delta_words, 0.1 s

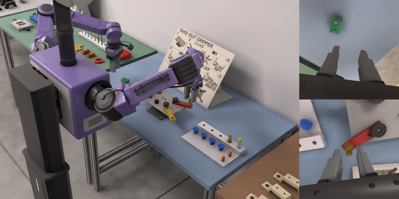R 201 969 1451, 1 100 0, -66 0 76, 31. L -168 967 1727, 0 100 0, -41 0 -91, 40. Base. Camera 1938, 1 56 83, 100 -1 0

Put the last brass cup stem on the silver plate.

R right 25 up 21 near 30 tipaway 0 L right 0 B500500500
